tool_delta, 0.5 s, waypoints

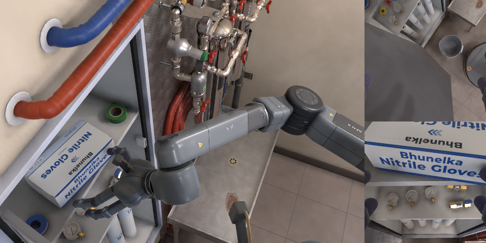R -203 854 463, -75 57 32, 39 0 92, 142, tips 22 -81 176, 22 81 176, -22 81 176, -22 -80 176. L 44 596 168, -27 90 34, 96 22 19, 151, tips 22 88 176, 22 -88 176, -22 -88 176, -22 88 176. Camera 890, 0 79 61, 100 0 0

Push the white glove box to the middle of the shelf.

R518527526499500501501t500500500i500500500m500499500r500500500 L500500500
